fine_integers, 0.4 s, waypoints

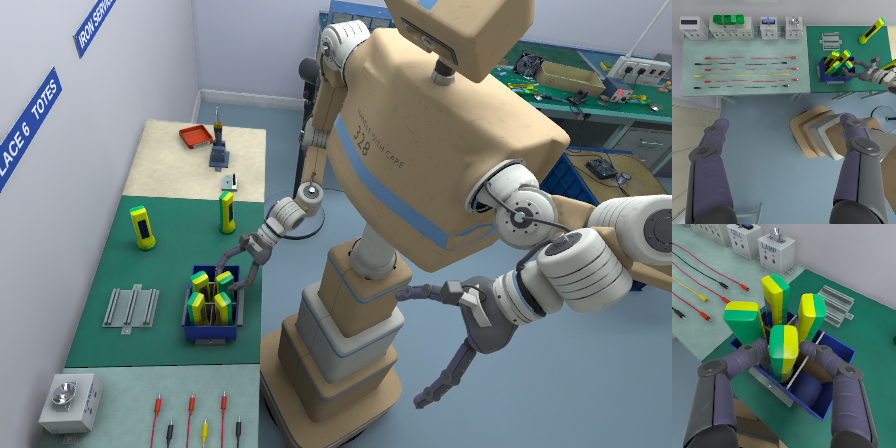R 377 -118 144, 78 13 -62, 17 -99 0, 37, tips 0 -27 145, 0 26 146. L 279 340 566, 42 -27 -87, -44 -90 7, 126, tips 0 75 146, 0 -74 147. Base. Camera 576 455 1076, -45 -50 -74, -84 51 17
37718,-11819,14407,-27519,-2380,-13387,3651,0,-2717,14525,0,2594,14621,27893,33980,56576,28033,-6237,7225,12610,0,7457,14601,0,-7409,14653,0,0,0

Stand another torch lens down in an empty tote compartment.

37436,-11831,16125,-27512,-2379,-13397,4033,0,-2817,14625,0,2872,14609,27870,33980,56580,28043,-6245,7244,12610,0,7458,14600,0,-7410,14652,-2,-3,-5
